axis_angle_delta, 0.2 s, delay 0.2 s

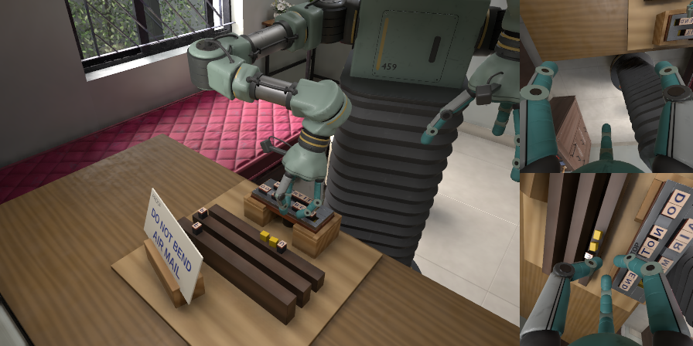R 469 -202 132, 22 -20 -96, -80 53 -29, 24, tips 0 -15 147, 18 11 147, -21 12 147. L 462 110 344, 0 0 -100, 0 -100 0, 142, tips 0 82 147, 71 -41 147, -71 -41 147. Base. Camera 1075 -83 659, -78 -24 -58, -30 95 0

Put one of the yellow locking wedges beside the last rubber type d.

right position: 2.9 -1.8 -0.9; rotation: -0.15 -0.14 -0.98 45.6; gripper: 2.4; thumb: 0.0 0.0 0.0; index: 0.0 0.0 0.0; middle: 0.0 0.0 0.0
left position: 0.0 0.1 0.0
